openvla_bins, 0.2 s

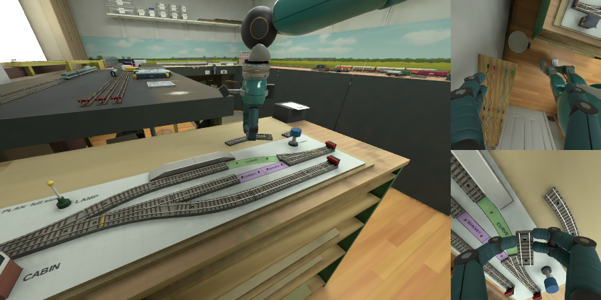R 68 -40 448, 1 85 52, 7 -52 85, 20, tips 0 -21 130, 12 17 131, -12 16 131. L -388 37 -241, 0 87 50, 79 -31 53, 126, tips 0 75 145, 12 -74 147, -12 -74 147. Base. Head -43 30. Camera 255, 0 -87 -49

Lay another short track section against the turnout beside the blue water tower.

154 137 110 127 95 110 11 128 128 128 128 128 128 128 128 128 128 128 128 128 128 128 255 128 128 128 128 128 128 128 128 128 128 128 128 128 128
